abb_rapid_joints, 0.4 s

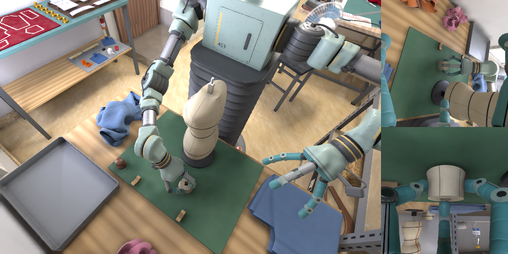R joints 54 0 -53 55 -131 88 31, 545 125 42, -11 61 -78, -92 23 31, 41, tips 0 -32 145, 30 20 146, -15 9 144. L joints 93 88 -89 123 -105 50 -8, 486 355 308, 66 -40 -64, 54 -34 77, 142, tips 0 88 143, 76 -43 144, -76 -43 144. Torso joints 374. Base. Camera 758 234 767, -50 -29 -82, -57 82 6
T_ROB_R: MoveAbsJ [53.8,-0.2,-53.4,54.9,-131.5,87.5,31.2], vmax, fine, tool0;
T_ROB_R: g_MoveTo 41.5;
T_ROB_R: Set_thumb [0.0,-32.4,145.4];
T_ROB_R: Set_index [30.2,20.1,146.0];
T_ROB_R: Set_middle [-15.3,8.5,144.1];
T_ROB_L: MoveAbsJ [93.2,88.2,-88.8,123.0,-105.0,50.2,-8.4], vmax, fine, tool0;
T_ROB_L: g_MoveTo 142.1;
T_ROB_L: Set_thumb [0.0,87.5,143.4];
T_ROB_L: Set_index [75.7,-43.3,143.9];
T_ROB_L: Set_middle [-75.9,-43.4,143.7];
Set_torso [374.4];
Set_base [0.0,0.0,0.0];

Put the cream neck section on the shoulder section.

T_ROB_R: MoveAbsJ [54.6,0.6,-53.7,57.4,-131.7,89.0,33.0], vmax, fine, tool0;
T_ROB_R: g_MoveTo 26.5;
T_ROB_R: Set_thumb [0.0,-8.6,135.6];
T_ROB_R: Set_index [1.1,-3.0,130.0];
T_ROB_R: Set_middle [8.7,-4.5,129.1];
T_ROB_L: Set_thumb [0.0,88.0,144.1];
T_ROB_L: Set_index [76.4,-43.8,143.5];
T_ROB_L: Set_middle [-76.0,-43.4,143.6];
